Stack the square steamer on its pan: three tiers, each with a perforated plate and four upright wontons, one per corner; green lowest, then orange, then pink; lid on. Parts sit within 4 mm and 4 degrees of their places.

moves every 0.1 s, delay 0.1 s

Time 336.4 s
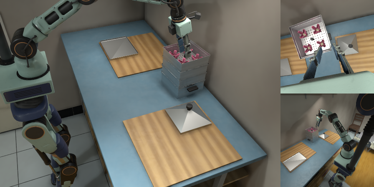C540 R551666527526596513541501409044e445595526

R507510453502502494500
R506523460502502495500
R505534467501502496500
R504541472501501497500
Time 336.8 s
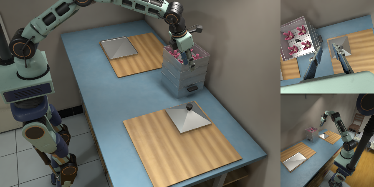C540 R553673507534593515539501408044e444593518

R504542474501501497500
R504544473501501496500
R504543475501501496500
R503542477501502497500
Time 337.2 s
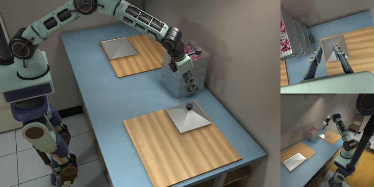C540 R555692496539591516538501407044e448598510

R503539481
R502530487500501498500
R501518493
R500508498
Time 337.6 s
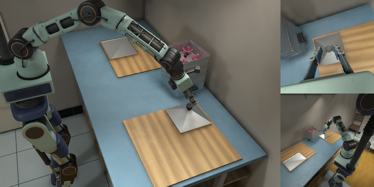C540 R556707488542589517536501407044e451605504

hold
R500500500
hold
hold
